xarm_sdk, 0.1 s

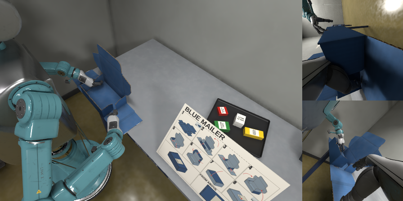R 277 -235 852, 26 32 -91, 51 75 41, 96, tips 15 -12 123, 22 105 124, 4 107 125. L 399 114 802, 79 0 -61, 0 100 0, 0, tips 17 -36 124, 23 -49 125, 4 -50 123. Base. Camera 98 -679 1622, 42 45 -79, 74 -68 1
right.set_servo_cartesian([276.7, -235.5, 852.3, 155.6, 1.8, 144.8])
right.set_gripper_position(850)
right.move_thumb(14.9, -12.3, 122.9)
right.move_index(21.6, 105.4, 124.2)
right.move_middle(4.3, 106.5, 125.4)
left.set_servo_cartesian([398.9, 114.3, 801.7, -180.0, 52.5, 179.9])
left.set_gripper_position(0)
left.move_thumb(16.9, -36.5, 124.0)
left.move_index(23.1, -49.2, 125.4)
left.move_middle(4.0, -49.5, 123.1)
base.move(0.0, 0.0, 0.0)

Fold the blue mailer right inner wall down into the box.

right.set_servo_cartesian([269.2, -257.8, 847.6, 152.5, 0.1, 141.3])
right.move_thumb(14.9, -12.5, 123.3)
right.move_index(21.5, 105.7, 124.8)
right.move_middle(4.3, 107.1, 125.5)
left.set_servo_cartesian([401.8, 117.1, 791.0, -180.4, 54.7, 179.4])
left.move_thumb(17.2, -54.2, 117.4)
left.move_index(20.0, -36.8, 119.2)
left.move_middle(4.1, -48.6, 121.8)
base.move(0.0, -0.1, 0.0)
